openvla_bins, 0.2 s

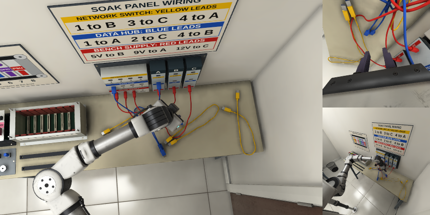R 47 22 1084, 29 -6 96, -70 -69 17, 35. Base. Camera 1189, 0 -25 -97

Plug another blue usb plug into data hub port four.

137 135 160 128 130 136 82 128 128 128
